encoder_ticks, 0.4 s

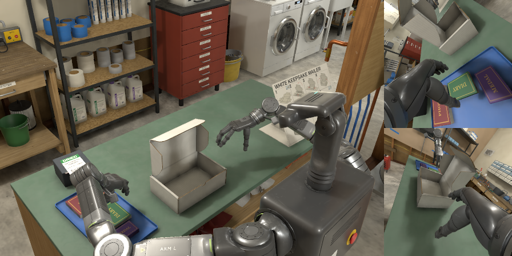R joints 46 54 -29 89 108 -72 -41, 500 -251 977, 2 38 -93, 47 81 34, 96, tips 15 -12 123, 21 104 125, 4 106 125, -13 107 122, -28 104 103. L joints 78 48 -69 70 107 -69 -69, 583 270 946, 19 1 -98, -17 98 -3, 93, tips 15 7 124, 21 -101 125, 4 -101 125, -13 -101 121, -28 -101 104. Torso joints 287. Base. Camera -290 721 1869, 61 -57 -54, -68 -74 1
2576,2658,1722,3060,3273,1232,1579,96,15,-12,123,21,104,125,4,106,125,-13,107,122,-28,104,103,2931,2596,1265,2844,3269,1263,1266,93,15,7,124,21,-101,125,4,-101,125,-13,-101,121,-28,-101,104,287,0,0,2048

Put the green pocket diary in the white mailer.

2575,2659,1723,3061,3275,1233,1578,96,15,-13,123,22,105,124,4,106,125,-13,107,122,-28,105,102,2940,2558,1268,2774,3273,1214,1170,93,15,7,124,21,-101,125,4,-101,125,-13,-101,121,-27,-101,104,287,0,0,2048
